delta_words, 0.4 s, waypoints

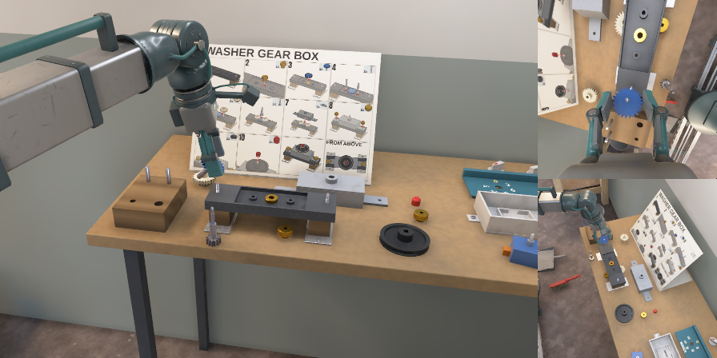R -90 376 776, 20 96 19, 3 19 -98, 50. Camera 507, 1 47 88, 100 -2 0

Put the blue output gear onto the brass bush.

R right 32 up 21 near 27 tipaway 4 ccw 17 tipright 26 close 9
